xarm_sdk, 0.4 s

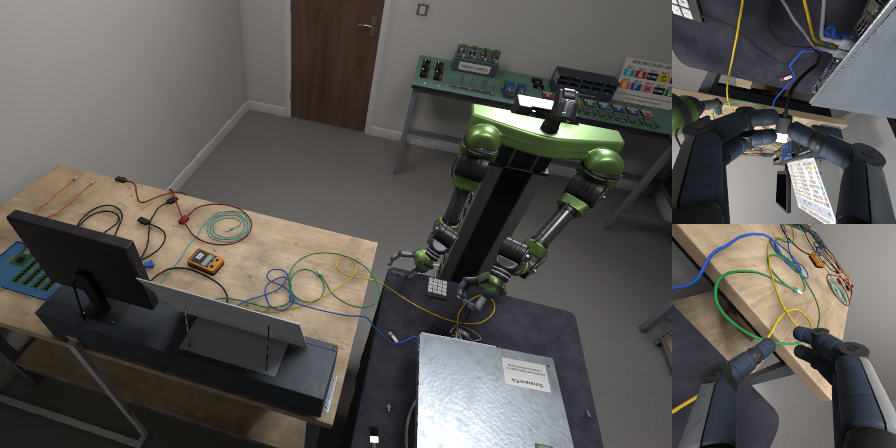R 472 -439 945, 21 -87 -44, -58 -48 66, 19, tips 0 -18 145, 12 18 146, -12 18 147. L 620 -205 1039, 14 -56 -82, 98 21 2, 8, tips 0 12 127, 12 -13 130, -12 -14 131. Base. Camera 1466 -523 2107, -70 -11 -70, -24 97 8
right.set_servo_cartesian([471.9, -439.2, 945.4, 123.7, -37.6, -8.3])
right.set_gripper_position(129)
right.move_thumb(0.0, -18.1, 145.2)
right.move_index(11.5, 18.2, 146.2)
right.move_middle(-11.5, 18.1, 146.5)
left.set_servo_cartesian([620.4, -204.5, 1038.9, 178.5, 34.9, 101.4])
left.set_gripper_position(57)
left.move_thumb(0.0, 12.0, 127.4)
left.move_index(11.5, -13.4, 130.3)
left.move_middle(-11.5, -13.8, 130.9)
base.move(0.0, 0.0, 0.0)

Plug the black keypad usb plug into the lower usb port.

right.set_servo_cartesian([479.8, -378.0, 994.5, 84.1, -22.5, 8.6])
right.set_gripper_position(80)
right.move_thumb(0.0, -15.8, 145.0)
right.move_index(11.5, 15.2, 145.9)
right.move_middle(-11.5, 14.8, 146.1)
left.set_servo_cartesian([616.6, -179.6, 1108.7, 177.0, 51.6, 101.9])
left.set_gripper_position(0)
left.move_thumb(0.0, 2.3, 122.3)
left.move_index(11.5, -4.4, 126.2)
left.move_middle(-11.5, -4.4, 126.1)
